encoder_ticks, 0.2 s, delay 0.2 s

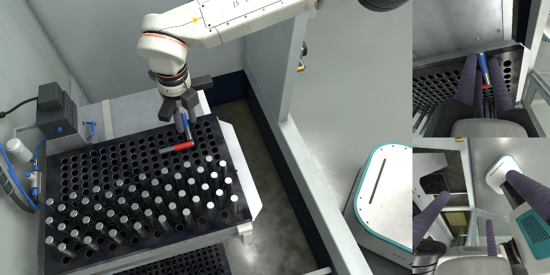R joints 136 17 81 100 100 107 -135, 430 64 291, 0 0 -100, 0 -100 0, 116. L joints 105 5 -55 45 80 -92 121, 742 536 32, 0 0 -100, -71 -71 0, 29. Torso joints 791. Camera 413 882 660, 34 -44 -83, -86 -50 -9
3596,2238,2965,3190,3185,3262,513,116,3243,2108,1423,2558,2961,1005,3426,29,791

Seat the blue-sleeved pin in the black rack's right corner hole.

3595,2237,2964,3188,3185,3262,512,116,3241,2109,1424,2556,2961,1004,3428,24,791
